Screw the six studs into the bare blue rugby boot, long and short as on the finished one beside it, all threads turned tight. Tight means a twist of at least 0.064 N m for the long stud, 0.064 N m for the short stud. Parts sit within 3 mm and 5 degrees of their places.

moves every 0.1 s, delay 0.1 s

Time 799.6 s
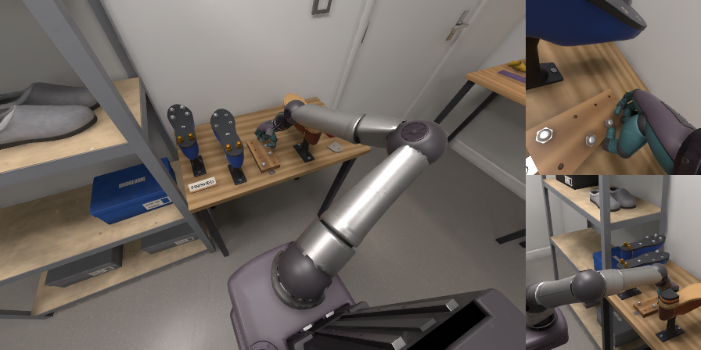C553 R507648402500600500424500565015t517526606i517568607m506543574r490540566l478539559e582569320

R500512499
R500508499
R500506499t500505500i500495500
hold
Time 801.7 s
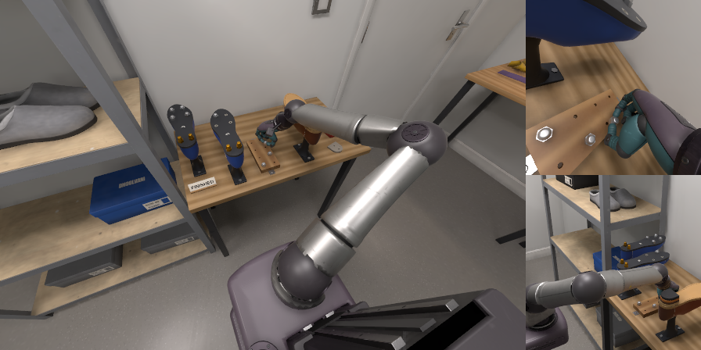C553 R507646402500600500424500564005t518533606i518560608m507543566r491541558l479540553e583570320

R500445499m500501498r499501499l500501498e497484488
R500436499e495483487
R499432498e493483488
R498430499m500501499r500501499e490482490
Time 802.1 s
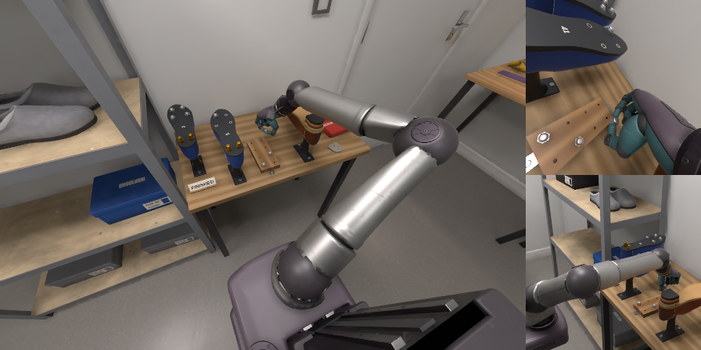C553 R507629402500600500424500564005t518533606i518560608m507544563r490542557l478541551e582565316

R495431499e487482493
R480441502
R463454504
R447472507500499500500
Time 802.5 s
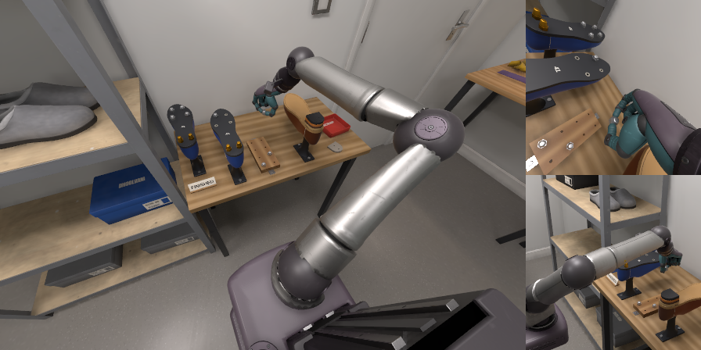C553 R504608403500600500424500564005t518533606i518560608m507545563r490542556l478541551e578559314

R437485509
R434494510e459497531
R434498509e458500530
R442503508e463502527
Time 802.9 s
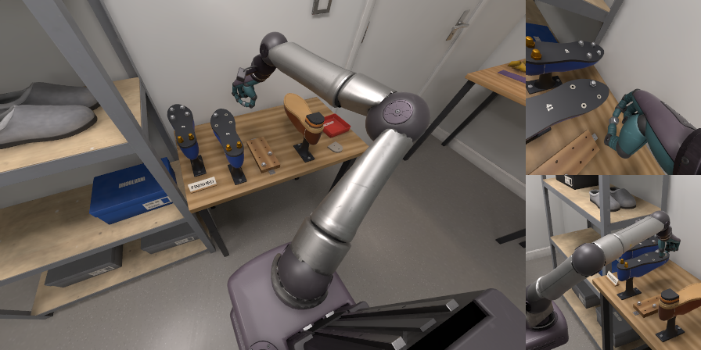C553 R484603406500600500423500564005t518533606i518560608m507545563r490542556l478541551e566556321

R453507506
R468513504
R481516502
R491513501
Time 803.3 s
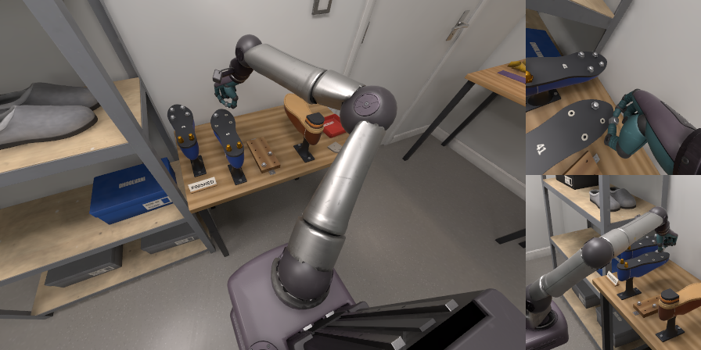C553 R470606408500600500423500564005t518533606i518560608m507545563r490542556l478541551e556557329

hold
hold
hold
hold
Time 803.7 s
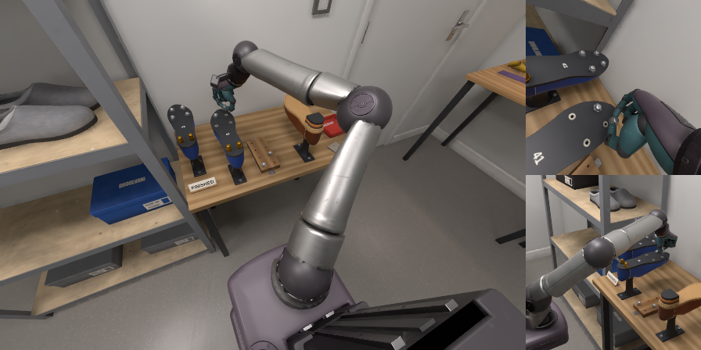C553 R468608408500600500423500564005t518533606i518560608m507545563r490542556l478541551e554558330

R500505499i502491495r500501500
R499510499t500508497
R499513499i502490495
R499511499
R500508499
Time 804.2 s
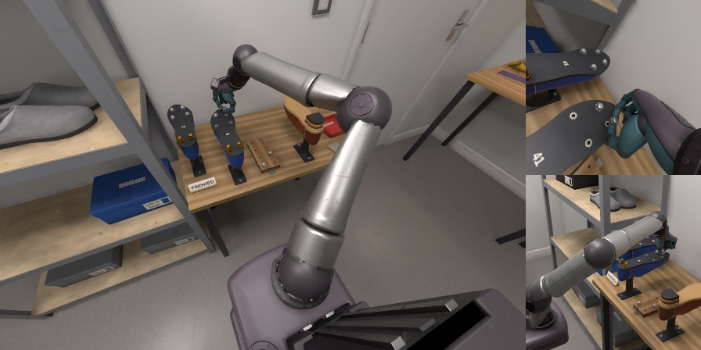C553 R468610408500600500423500564005t518533606i518560608m507545563r490543556l478541551e554558331

R501506499
R501505499
R501504499
R500503499
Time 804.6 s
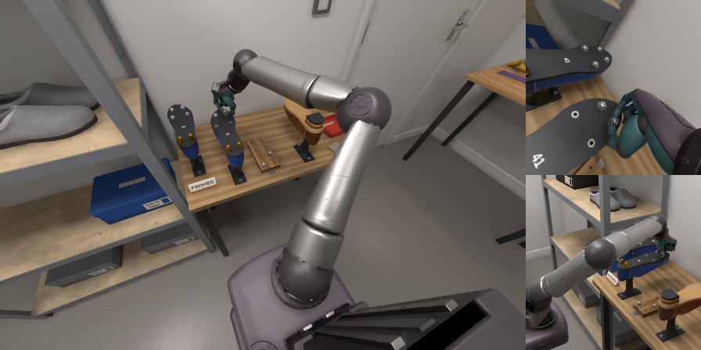C553 R468614408500600500423500564005t517532606i518560608m507545563r490543556l478541551e555559331

R500501499500503500500
R500500499500521500500e485479485
R501501498500542500500
R501501498500558500500e445452462
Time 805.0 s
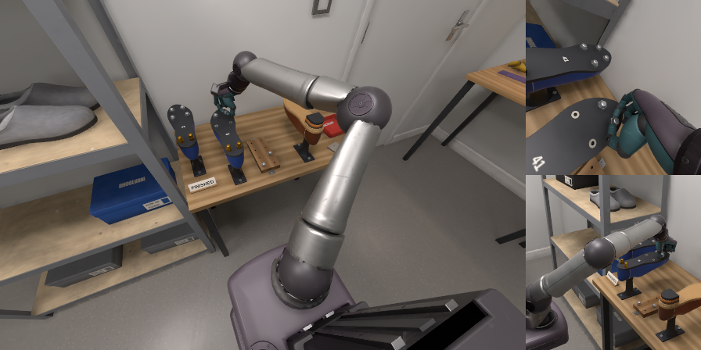C553 R468614408500600500427500568005t517532607i518560608m507545563r490543556l478541551e553557330

R502500497500565500500
R502500497501569500500e434473477
R502499497501572500500
R502499497502574500500
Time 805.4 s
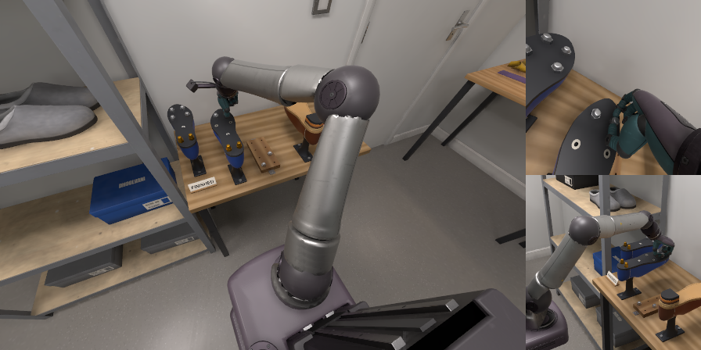C553 R468614408500600498484502599006t517532606i518560607m507545563r490543556l478541551e536543319

R502499497502573499500e441516517
R501498496502556499500
R501497497501534499500
R501496497
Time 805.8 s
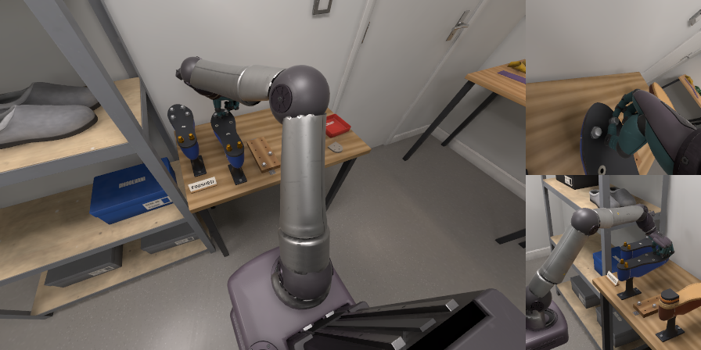C553 R469614408499600500557501582005t517532607i518560608m507545563r490543556l478541551e518545322

R501495497
R501495498
hold
hold
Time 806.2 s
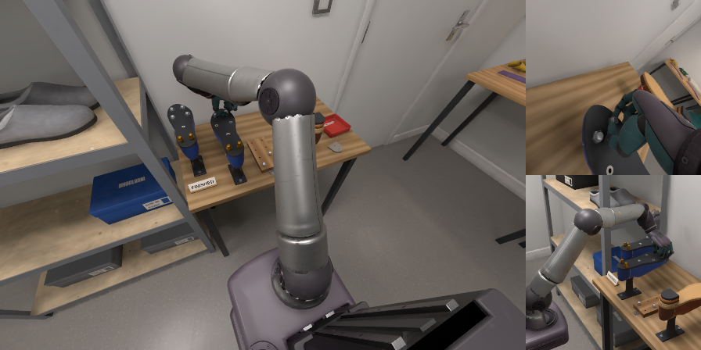C553 R469614407500600500568500573005t518533607i518560608m507545563r490543556l478541551e515547323

R501498498t500507497i501492495
R500500497500496500500t500503498i500496498
R501500498500480500500t500499500i500501500
R501500498500461500500t500497501i500503500
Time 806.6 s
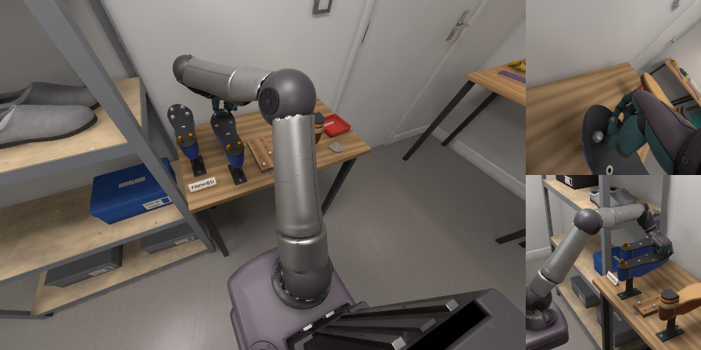C553 R469614407500600500567500574005t518533607i518560608m507545563r490543556l478541551e515547323

R501500499500446500500t500494502i500505500e543484482
R501500500500438500500t499494500i499506499m500499504r500498503l500500502
R500500500501436500500t499497499m500498507r500497504l500499503
R500499500501435500500i500502499m500499508r500498507l501498506e558507504
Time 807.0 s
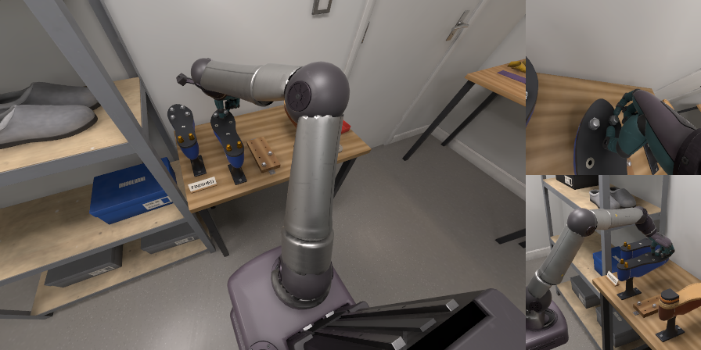C553 R469614408500600499516501599014t518527608i517567608m507544564r490542558l478541552e526542319

R500498500501435501500i500499500m500499507
R500498501501435501500m500500505r500500504l500500503
R500496502501435502500r500500502l500500502e562554542
R500496502501435502500r500500502l500500502e551567549
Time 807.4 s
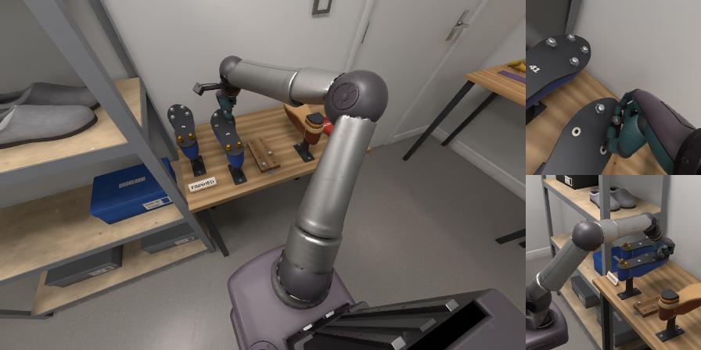C553 R468615408502600499447502585013t517527607i517567608m507543573r490540564l478540557e544547322

R501496502501436502500r500500502e533572552
R502497501501439502500t501505500i501495500l500500502
R502499500500455502500
Ri501495500
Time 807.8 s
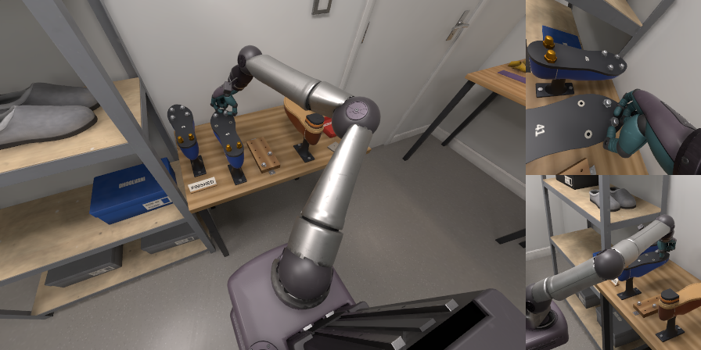C553 R468614408501600500405501532010t517529607i518564608m507543574r490540566l478539559e556568337

R500500499500488501500t500502500i500495500
R500499499500496500500i500495500
Rt500499499i500498499l501500499
R500500499500503500500t500503497i501495496m500500498r500500497l501500498
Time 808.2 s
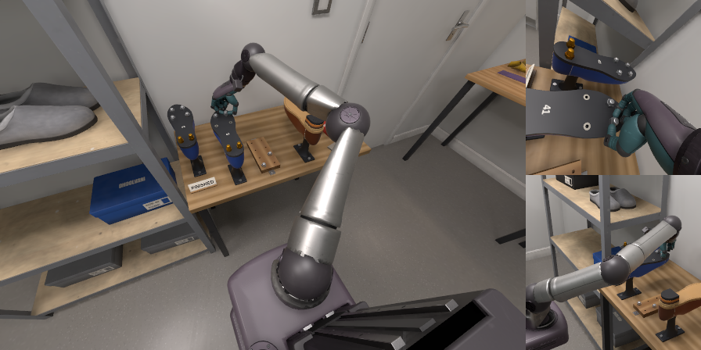C553 R468614408500600500401500517006t518531607i518560609m507543574r490540566l478539560e555574342

R501500499500523500500t501507496i502492495m500500497l501500497
R502499499500545500500m500500497r500500497
R502499498501561500500t501509497i502490496m500500497r500500497l500500497e491436453
R502500497501567500500m500500497r500500497
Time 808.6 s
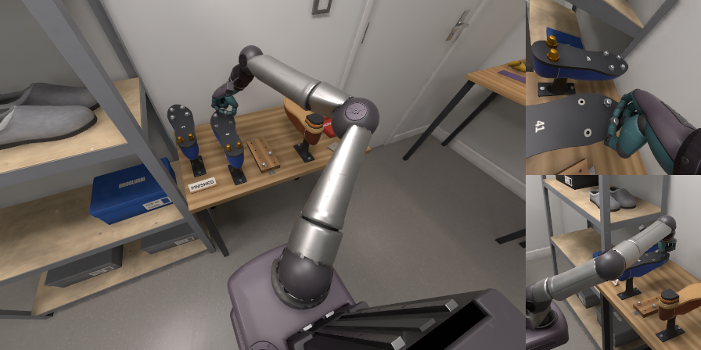C553 R468614408501600500407501536005t518532606i519560608m507543571r490540563l479540557e556568338

R502500497501568501500m500500497r500500497l500500498
R502500497501568501500t501508496m500500497r500500497l501501498e437445454
R502500497501570501500
R502499496502573501500m500500497r500501497l500501498e433479481
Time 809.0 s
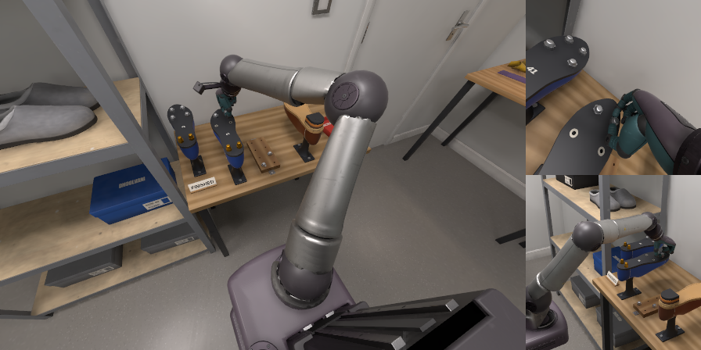C553 R468614408501600499455502589004t517533606i519560608m507543567r490540560l479540555e544547322

R502499496502575500500e436495498
R501499496502576500500t501507497m500500498l500500498e439510513
R501499496502562499500t500503499i500495498m500501500r499500500l501500500
R500499496502539499500t499500500i500501500m500500502r500499501l500500501
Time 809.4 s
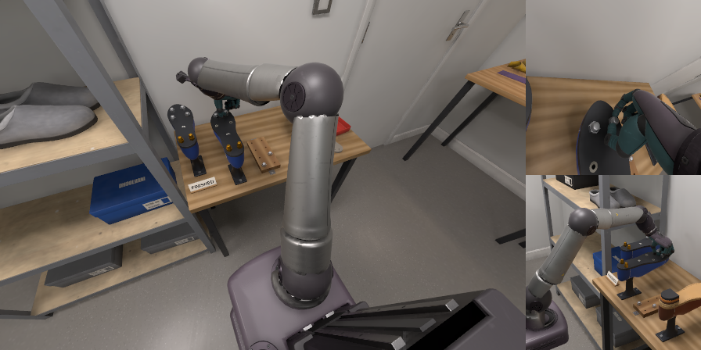C553 R469614408499600499543502590004t518533606i519560608m507543564r490541557l479541552e524543319

R501499497501504499500t499497501i500502500m500500502
R501499498500470499500t499495501i500504500l500500501
R502499500500445499500t500494501i500504499e542486484
R501499500500432500500t500497499
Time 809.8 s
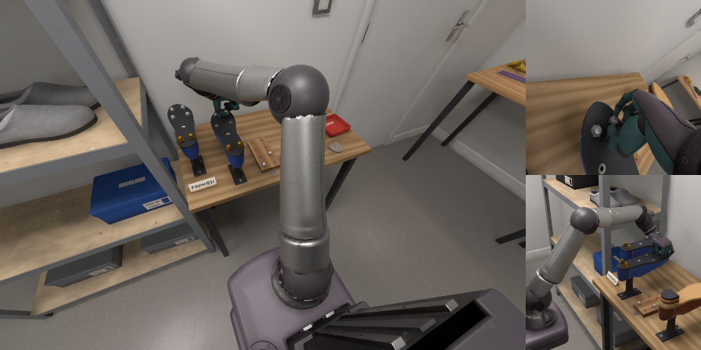C553 R469614407500600500551500586008t517530607i519563608m507544566r490540558l478541553e519544320

R500500500500428500500e561502499
R499499501501428500500i499501500m500500503r500500502l500500502
R500498501501430501500m500500505r500500504l500500503e569534529
R500496502501431502500m500500505r500499503
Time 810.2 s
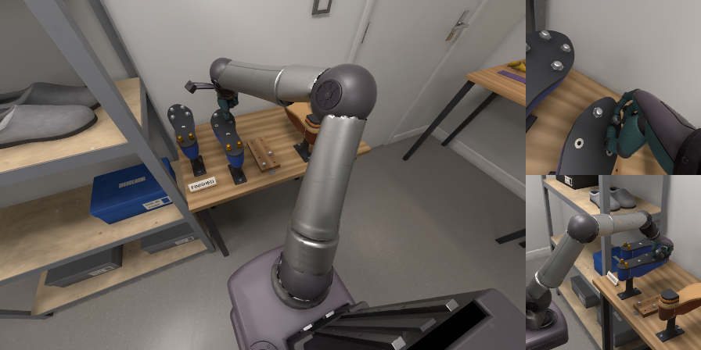C553 R468615407502600498478502598013t518527606i519566607m507544567r491540559l478541554e536543319

R501496502501431502500r500500502
R501496502501429502500r500500502l500500501e538577555
R501497501501433503500t500505500i500495500m500500503r499501504l501498503
R501499501500450503500
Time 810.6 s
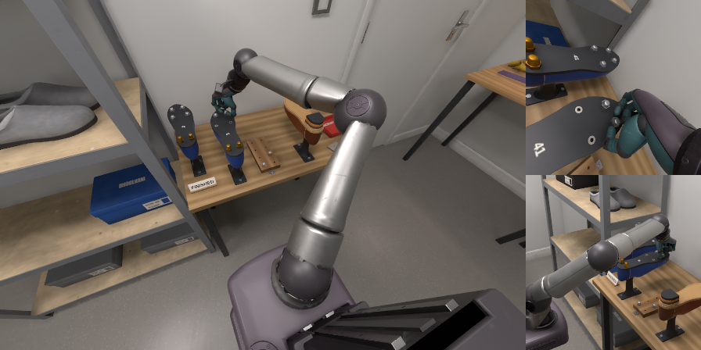C553 R468614408502600500412502547013t518527606i518567608m507543572r491540563l478541557e554561333

R501500500500470502500i500495500
R501499499500486501500t500498500i501495500r500500501l500500501
Rt500497500i501495500
Rt500498500i500499499
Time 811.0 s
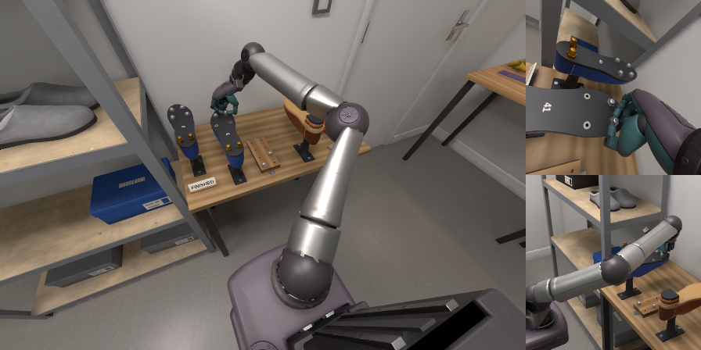C553 R468614408500600501401500514007t518530606i518561608m507543574r490540566l479539559e555574342

Rt500504499i500497498m500500498r500500498l500500499
Rt500508497i501494495m500500497r500500497l501500497
Rt501509497i502492496m500500497r500500497
R501500499500507500500i502490495m500500497r500500497l501501497
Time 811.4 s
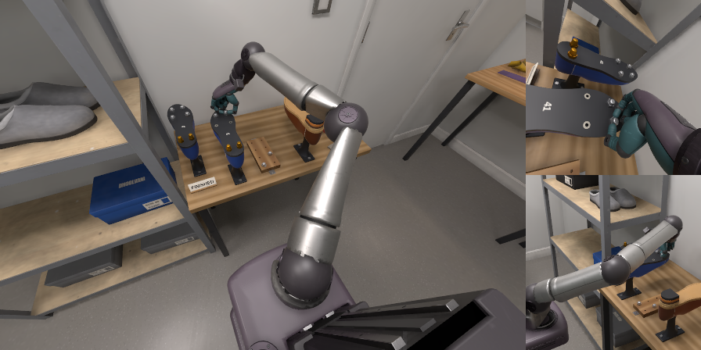C553 R468614408500600500401500513005t518532605i518560607m507543572r490540564l479539558e554574343

R501500499500527500500t501508497m500500497r500500497l501500497
R501500498500549500500m500500497
R501501498500563500500m500500497r500500497l500500498e490434451
R501501497500569500500m500500497l500500498
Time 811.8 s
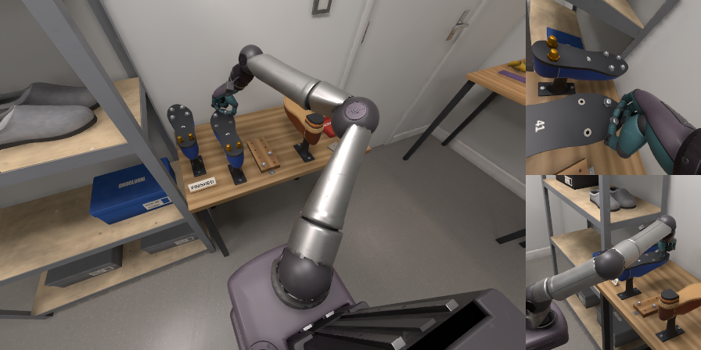C553 R468614408501600500410501544005t518532606i518560608m507544569r490540561l479539555e556568338

R502502497501570501500e448433447
R502502497501570501500m500500497r500501498l500501498
R502501496502571501500e432463466
R502500496502573501500e433481482
